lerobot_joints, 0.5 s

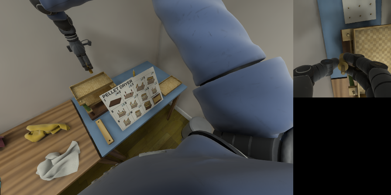R joints 116 -2 -116 76 -70 31 -25, 826 169 1059, 0 0 -100, -98 -21 0, 8, tips 0 -17 176, 15 11 177, -15 14 178. Torso joints 674. Base. Camera 128 -26 1481, 57 -20 -80, -33 -94 0
{"j1.pos": 116.2, "j2.pos": -1.6, "j3.pos": -116.2, "j4.pos": 76.5, "j5.pos": -70.2, "j6.pos": 31.3, "j7.pos": -24.6, "grip.pos": 5, "thumb_x.pos": 0.0, "thumb_y.pos": -17.4, "thumb_z.pos": 175.8, "index_x.pos": 15.2, "index_y.pos": 11.3, "index_z.pos": 177.0, "middle_x.pos": -15.2, "middle_y.pos": 13.9, "middle_z.pos": 177.7, "t1.pos": 673.9, "forward.pos": 0.0, "left.pos": 0.0, "turn_left.pos": 0.0}

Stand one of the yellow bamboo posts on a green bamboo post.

{"j1.pos": 116.4, "j2.pos": -9.2, "j3.pos": -111.3, "j4.pos": 75.2, "j5.pos": -71.5, "j6.pos": 30.9, "j7.pos": -17.3, "grip.pos": 0, "thumb_x.pos": 0.0, "thumb_y.pos": 1.6, "thumb_z.pos": 167.4, "index_x.pos": 15.2, "index_y.pos": -1.6, "index_z.pos": 171.7, "middle_x.pos": -15.2, "middle_y.pos": -3.1, "middle_z.pos": 169.9, "t1.pos": 673.7, "forward.pos": 0.0, "left.pos": 0.1, "turn_left.pos": 0.0}
